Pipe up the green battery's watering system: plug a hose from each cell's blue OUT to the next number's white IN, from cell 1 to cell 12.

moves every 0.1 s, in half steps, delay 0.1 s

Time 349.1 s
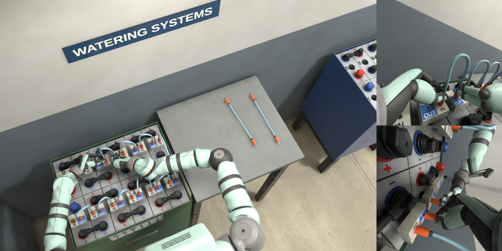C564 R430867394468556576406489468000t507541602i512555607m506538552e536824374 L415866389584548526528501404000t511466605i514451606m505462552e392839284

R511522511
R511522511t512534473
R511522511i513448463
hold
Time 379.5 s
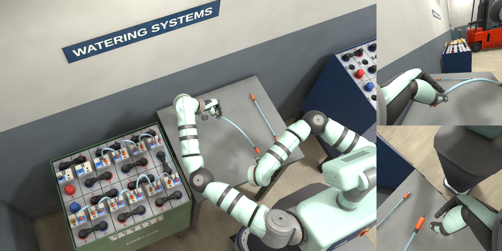C564 R577852384489548587545581462005t512527604i513551606m505537562e622799400 L537834426547584475444507417000t512468605i513453607m505462552e518817350

R501486512481518512500
R501484512477522514500
R501484512475524516500
R499486512478524518500
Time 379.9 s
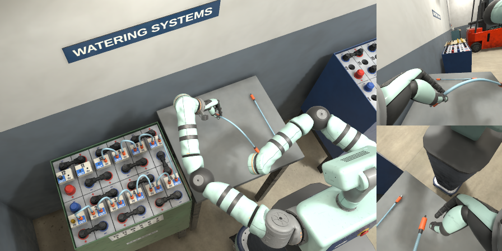C564 R577850387496560580530577443005t512527604i513551606m505537562e626800405 L537834426547584475444507417000t512468605i513453607m505462552e518817350

R501486512478524518500
R501486510475522516500
R501486510475522516500
R503486510475524516500
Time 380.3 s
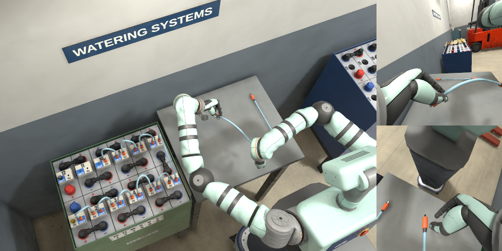C564 R577848389501574568509567427005t512527604i513551606m505537562e633803412 L537834426547584475444507417000t512468605i513453607m505462552e518817350

R503486512477524516500
R503488512477524516500
R503488510475524516500
R503488510475524516500
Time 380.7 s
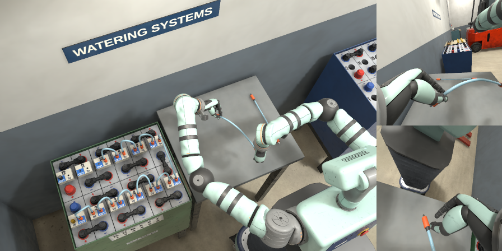C564 R577846391502585553486553416005t512527604i513551606m505537562e639807418 L537834426547584475444507417000t512468605i513453607m505462552e518817350

R503488510475524516500
R501488510478522518500
R503490512478522518500
R503490512475524516500
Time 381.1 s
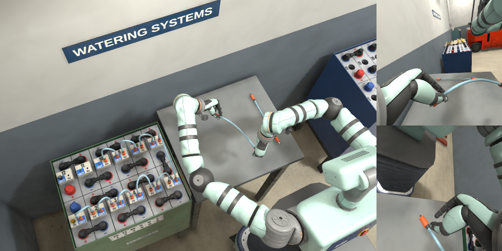C564 R577845393498593536465534412005t512527604i513551606m505537562e647814423 L537834426547584475444507417000t512468605i513453607m505462552e518817350

R503490512475524516500
R503490510477522516500
R501492510479520514500
R501494508483516512500
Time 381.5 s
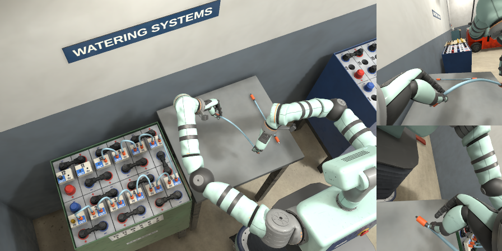C564 R576843395491598518445510417005t512527604i513551606m505537562e656823426 L537834426547584475444507417000t512468605i513453607m505462552e518817350

R503494506489512509500
R502496504492508505500
R500496504496504502500
R501498506
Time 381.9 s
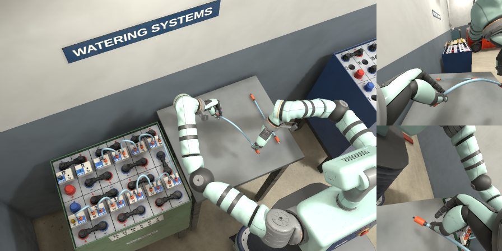C564 R576843396488599512440502420005t512527604i513551606m505537562e658825427 L537834426547584475444507417000t512468605i513453607m505462552e518817350

R500498504
hold
hold
hold
R506518495500500502500
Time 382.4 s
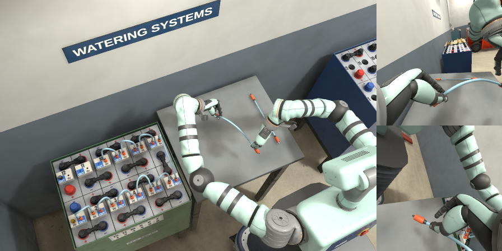C564 R576843397488599512440502420005t512527604i513551606m505537562e658825427 L537834426547584475444507417000t512468605i513453607m505462552e518817350

R505538493
R502534498500500502500
R498522504502500504500
R498512504
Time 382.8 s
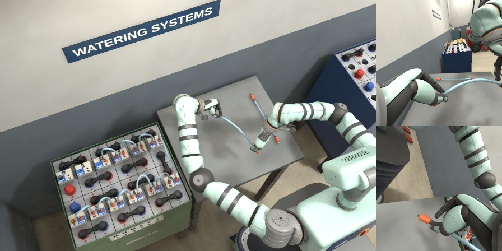C564 R576850397486598512440502420005t512527604i513551606m505537562e660831425 L537834426547584475444507417000t512468605i513453607m505462552e518817350

hold
R502498498
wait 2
Rt500502500i500497500
Rt500504500i501494500
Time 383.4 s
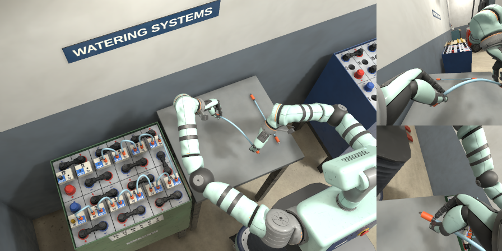C564 R575851398486598513440502420004t512527604i513551606m505537562e660832425 L537834426547584475444507417000t512468605i513453607m505462552e518817350

Rt500504500
Rt500504500i501494499
Rt501504499i501494498
Rt501512496i502487495m500500498
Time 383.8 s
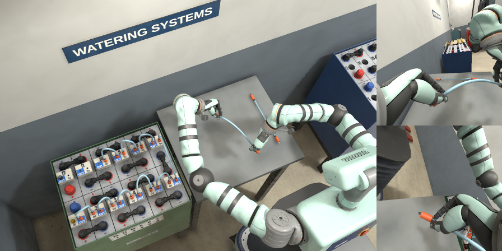C564 R575851398486598513440502420000t513529605i514548606m505537562e660832425 L537834426547584475444507417000t512468605i513453607m505462552e518817350

Rt502518493i504480492m500500497
Rt502519493i504479491
Rm500500497
hold
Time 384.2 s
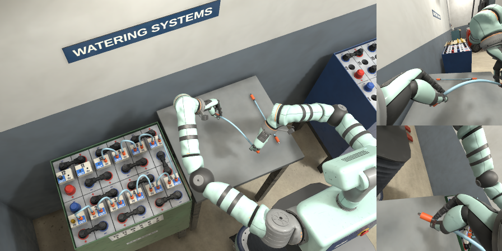C564 R575851398486598513440502420000t513530604i513546606m505537560e660832425 L537834426547584475444507417000t512468605i513453607m505462552e518817350

Rt502520492m500500497
hold
Rm500500497
hold
Rm500500498
R502496500m500500498
R502494500m500501498
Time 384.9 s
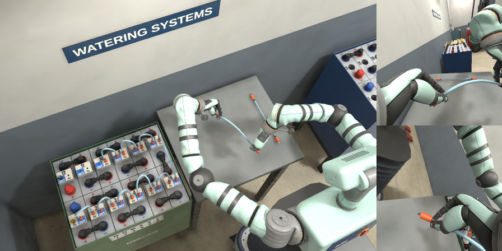C564 R575851398486598513440502420000t513530604i513546606m505537554e660832425 L537834426547584475444507417000t512468605i513453607m505462552e518817350

R502490498
R502490498
hold
R504496500
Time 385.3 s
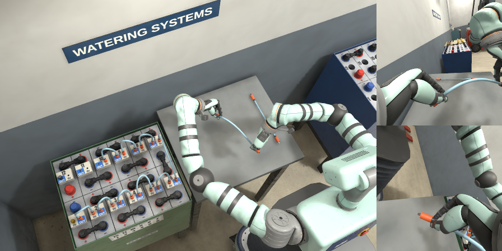C564 R575850398486598513440502420000t513530604i513546606m505538553e660831425 L537834426547584475444507417000t512468605i513453607m505462552e518817350

hold
hold
R500492498502504500500t503524489i505475487
R498488498506508499500t505536479i508464475m500500501
R498486498510512497500t507542471i511458466e490488499
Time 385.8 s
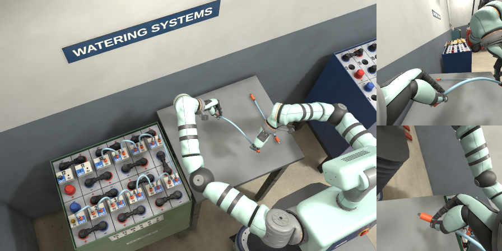C564 R575849398486598514438503422000t513530604i514546606m505538553e659830426 L537834426547584475444507417000t512468605i513453607m505462552e518817350

R496484498512516497500t507543470i511458465m500500499
R492480499516522498500m500500499
R492478499522526498500i511457465
R492478499524528496500t507542470
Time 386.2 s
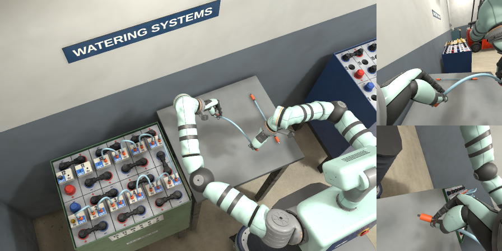C564 R573846398491596527428512432000t513531604i513547606m505538553e657826426 L537834426547584475444507417000t512468605i513452607m505462552e518817350

R492478499522528496500i511456464
R492478499522528498500
R492480499524528496500
R492480499524528496500t507542470
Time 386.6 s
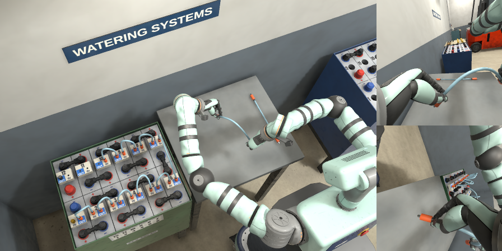C564 R571842399502590544416525453000t513532604i513547606m505538553e652814425 L537834426547584475444507417000t511468605i513452607m505462552e518817350

R492480499522528496500
R490480499522528496500
R490478501522526498500
R492480501520524498500
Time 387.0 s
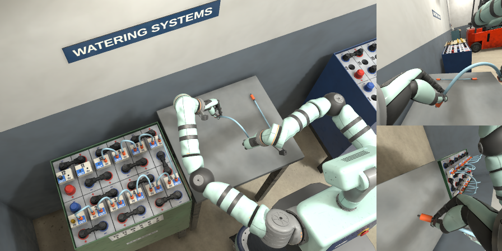C564 R569838399516581557409534477000t513532604i514547606m505538553e644802421 L537834426547584475444507417000t511468605i513452607m505462552e518817350

R494482501516520496500
R496486498512514497500
R498490500508510499500
R500492500
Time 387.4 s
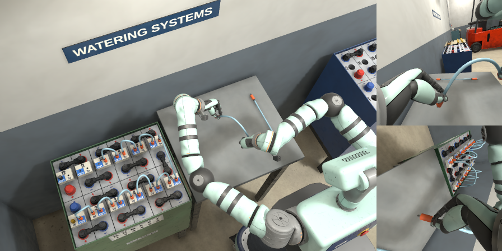C564 R567834400526573563408538494000t513532604i514547606m505538553e638793415 L537834426547584475444507417000t511468605i513452607m505462552e518817350

R502496500502500500500
hold
R504496498
R504496498
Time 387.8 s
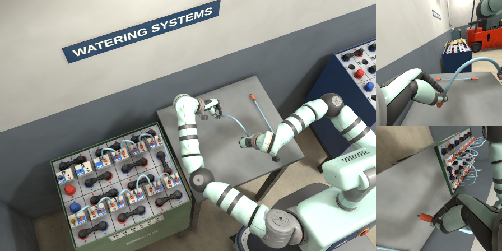C564 R567834400527573563408538495000t513532604i514547606m505538553e637792415 L537834426547584475444507417000t511468605i513452607m505462552e518817350

B500504501
B501512502
L500498496 B502520504
B503528506
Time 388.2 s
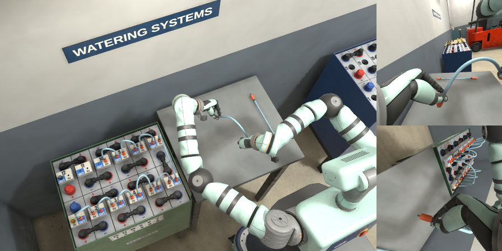C564 R565834399526573563407537494000t513532604i514547606m505538553e635792414 L535834424547585475444506417000t511468605i513452607m505462552e516817349

B503536508
L495498494502500500500 B503543509
B504549510
B505554512
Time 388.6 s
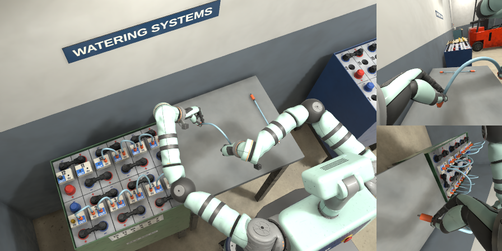C564 R543834389524573564408538492000t513532604i514547606m505538553e612792406 L512834414548585477447507416000t511468605i513452607m505462552e495817337

B505559513
B505563513
B505566514
B505568515
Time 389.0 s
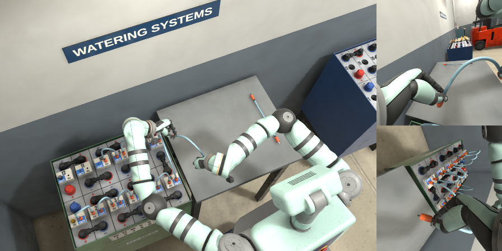C564 R514834375522573565408538488000t513532604i514547606m505538553e583792394 L483834398549585479450507413000t511468605i513452607m505462552e469817321

B506569515
B506570515
Ri511456464 B505568515
B505566514
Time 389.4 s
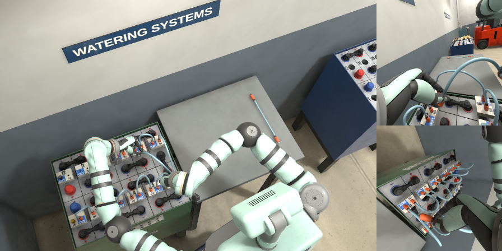C564 R486834359519573566409538484000t513532604i514547606m505538553e558792384 L454834381550585481454507412000t511468605i513452607m505462552e447817306

B505563513
B505559513
B504554512
B504548510
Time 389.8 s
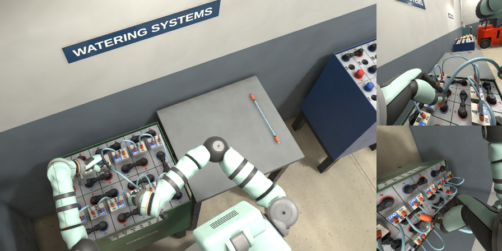C564 R459834342516573567410538480000t513532604i514547606m505538553e530792370 L426834363551585483458507410000t511468605i513452607m505462552e421817287

B504542509
B503535508
B502528506
B502520504
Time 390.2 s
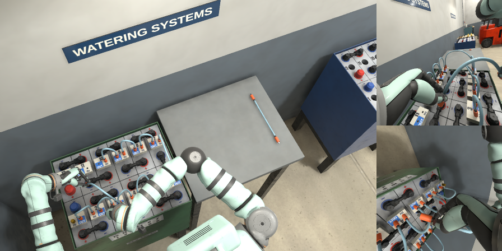C564 R442834331515573567410538478000t513532604i514547606m505538553e511792360 L408834351551585484460507409000t511468605i513452607m505462552e405817274

B501511502
hold
hold
hold
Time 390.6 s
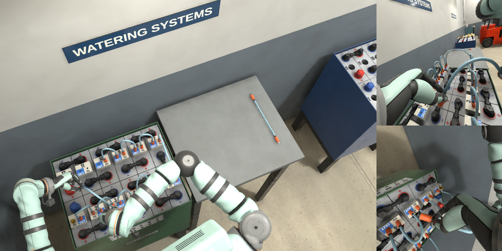C564 R438834329514573567410538478000t513532604i514547606m505538553e505792357 L404834349551585485461507408000t511468605i513452607m505462552e400817270

hold
hold
hold
hold
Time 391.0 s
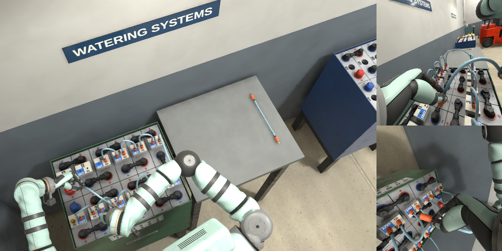C564 R438834329514573567410538478000t513532604i514547606m505538553e505792356 L404834349551585485461507408000t511468605i513452607m505462552e400817270

hold
R494498521504496504500 L493496509498492496500
R480500542509490507500 L476500518495484492500e515502531
R472502559511486509500 L468502525495478488500t504472487i506531485e520502536
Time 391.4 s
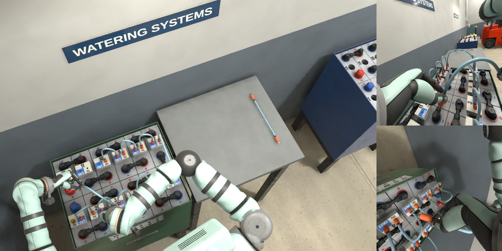C564 R436834333510571570410537476000t513532604i513547606m505538553e506795358 L402834351555583486466507406000t511468605i513452607m505462552e401817273

R469502571511484511500 L471502529492472485500t505467483i507535481e519498534
R471500573511484515500 L477500528492470485500t506463479i508539476e517500529
R474502569512484517500 L485502528494470484500t507460475i509542472e514502519
R474502567512484517500 L491504527496468482500t508457471i511545467e507508509
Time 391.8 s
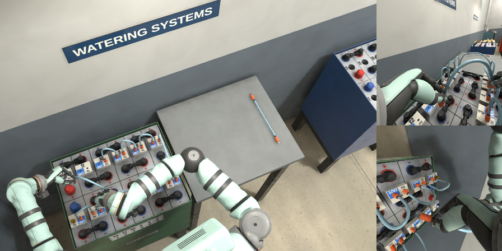C564 R429835347497566575410531469000t513532604i513547606m505538553e509801363 L396835357565576494485505401000t511468605i514452607m505462552e403817277

R474504563510484517500 L495506527498468482500t509454466i512547462
R474510561508484517500 L497510528498468484500
R474512559506484518500 L501510530498468484500
R475516557504486520500 L503516530500468482500
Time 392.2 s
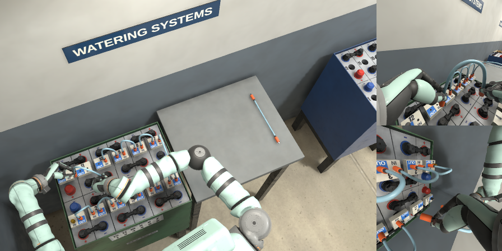C564 R420838363477559577412521458000t513532604i513547606m505538553e516811370 L394837365575565511512503401000t511466605i513451607m505462552e404821277

R475520555502486520500 L505520532502468482500
R477526552500486518500 L507526531502470484500
R479532548500486518500 L507534531504470483500
R482542544498486518500 L507546531505470485500
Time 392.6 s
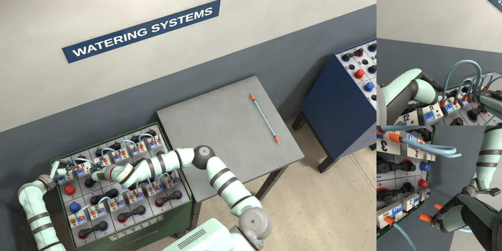C564 R415843374463555575414510450000t513532604i513547606m505538553e520817372 L395842372579556527532501405000t511466605i513451607m505462552e404827275

R484552540496488517500 L507554529505472487500
R489558529497492510500i511455464 L506558524503480490500
R496556518499494506500 L506556516501490494500
R499544508 L505546508i512549461
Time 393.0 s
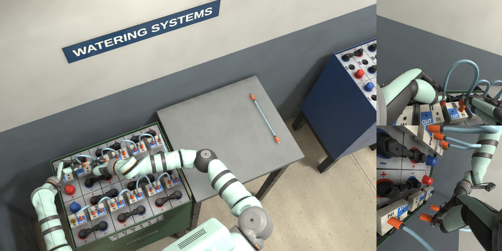C564 R411855382453553571417501444000t513532604i513547606m505538553e523826372 L395855378577547542548499412000t511466605i513450607m505462552e407836274

R500530502 L504532502
R502516500 L504516500t508460474i511545469
R504508498498500500500 L504506498t506466480i508540476m500500499
L504500498t505472486i507534483m500500498
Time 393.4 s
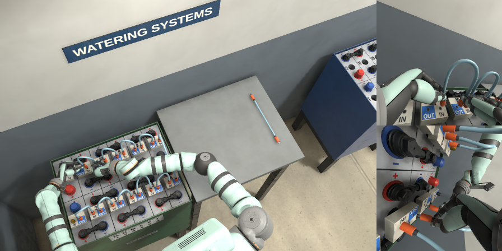C564 R410862383452552570418500443000t513532604i513547606m505538553e523830370 L395861380577547543549499413000t511466605i513450607m505462552e410839277

Lt504476489i506530486m500500499
hold
Li506530486m500500501
hold
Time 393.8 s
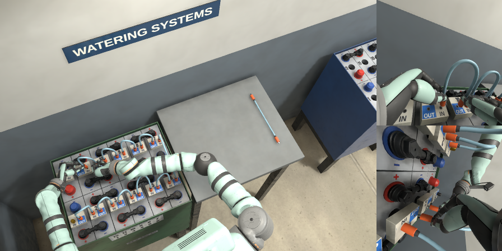C564 R410862383452553570418500443000t513532604i513547606m505538553e523831370 L395862380577547543549499413000t511467605i513451607m505462551e410839277

L504496498
hold
R502496498
hold
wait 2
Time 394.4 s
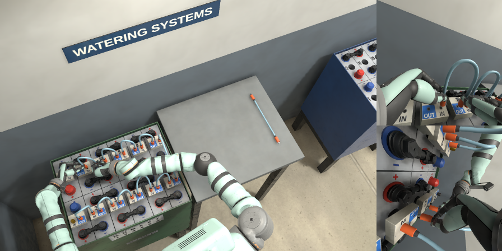C564 R410862382452553570418500443000t513532604i513547606m505538553e523830370 L395862380577547543549499413000t511467605i513451607m505461552e410839277

R500498504 L504496500
R499498508 L502498500
R501500506 L502502500
R502504500 L504504498
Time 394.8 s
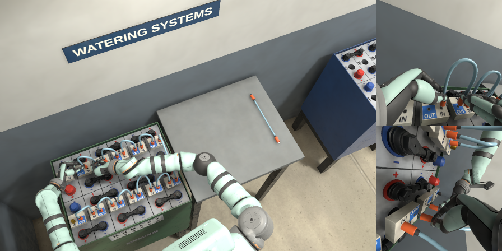C564 R409862384452553570418500443000t513532604i513547606m505538553e522830370 L394863380577547543548499413000t511467605i513451607m505461552e411839278

R502508500 L504504498
R502508500 L504506498
R502504500 L504504498
R504502500 Lt504472487i506532485
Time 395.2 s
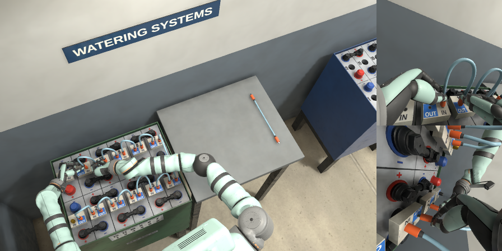C564 R409864384451553570418500443000t513532604i513547606m505538553e522831369 L394864380577547543549500413000t511467605i513451607m505461552e411839279

R504502504 L508502501t505468483i507536480
R505502508 L512502503t506463479i508539476m500501501
R503502510 L512504503t507459474i509542471
R503504510 L512506503t508456470i510545466
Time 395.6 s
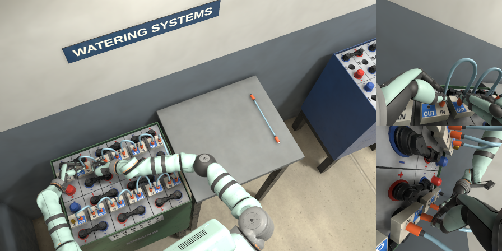C564 R410864384451553570418500443000t513532604i513547606m505538553e522831370 L395864380577547543549500413000t512467605i514452607m505462553e411839279

R503506508 L510506501t509454466i512547461
R503508506 L506508501
R502508504
hold
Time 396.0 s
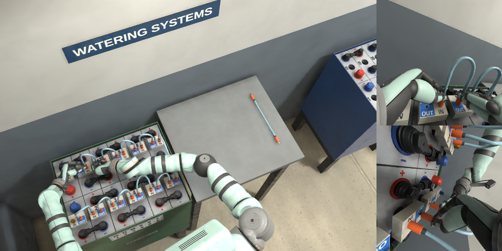C564 R410865385451552570418499443000t513532604i513548606m505538553e522831370 L396865381577547543549500413000t512466605i513450607m505462553e412840280

L504506500i512549461
hold
hold
R503510506 L504510498
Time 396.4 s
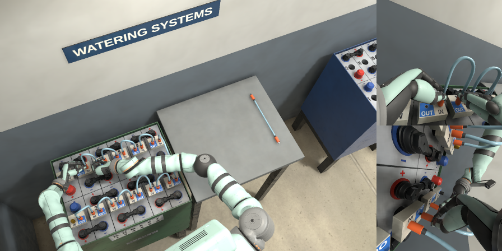C564 R410865385451552570418499443000t513532604i513548606m505538553e522831370 L396865381577547543549500413000t512465605i513450607m505462553e412840280

R503512506 L504514496
R503514506 L504516496
R501514506 L504518496i512549461
R501514508
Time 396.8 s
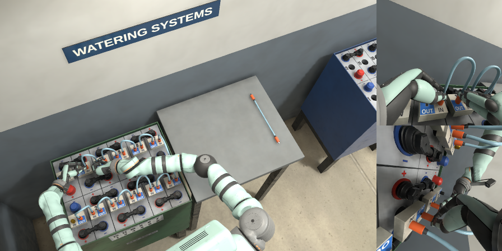C564 R410865385451552570418499443000t513532604i513548606m505538553e522831369 L396865380577547543549500413000t512465605i514450607m505462553e412840279

R501514508
hold
hold
R499516508 L502520502i512549461
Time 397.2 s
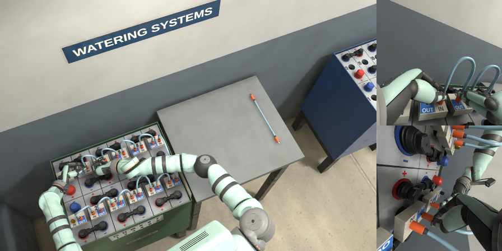C564 R410865385451552570418499443000t513532604i513548606m505538553e522832369 L396865379577546544549501413000t512465605i514450607m505462553e412841279

R499518510 L500522504
R499518508
hold
Li512550461
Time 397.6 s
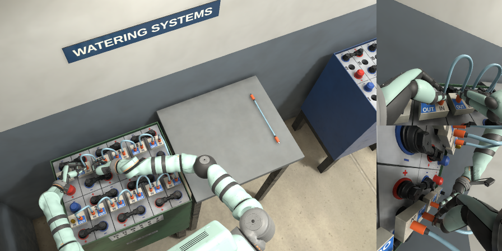C564 R410866386451552570418499443000t510534603i513549606m505538553e521832369 L396866380577546543549501413000t512465605i514450607m505462553e413840280

L504514500
hold
hold
R505516508
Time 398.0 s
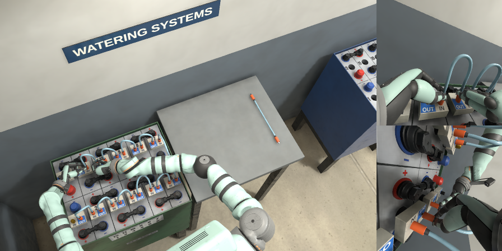C564 R410866386451552570418499443000t510534603i513549606m505538553e522832369 L396866380577546543549500413000t512465605i514450607m505462553e413841280

R507518505 L502512500
R507518505
R507518507
hold
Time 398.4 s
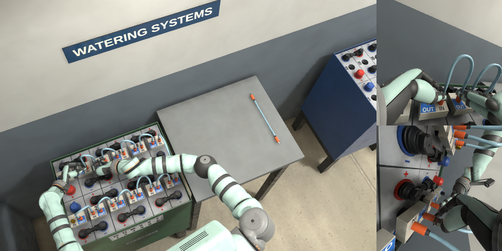C564 R410866385450552570418499443000t509536603i513550607m505538553e522832369 L396866380577546543549500413000t512465605i514450607m505462553e413841280

hold
R507520509 L500510502
R507522509 Li512550461
R507524511
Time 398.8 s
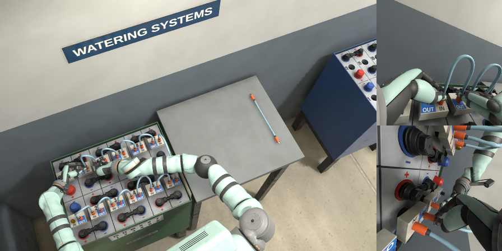C564 R411866385450552569418498443000t509537602i513552607m505538553e523833369 L396866380577546543549500413000t512465605i514450607m505462553e413840280

R507524513
R507524513
R507524511t511535474
hold
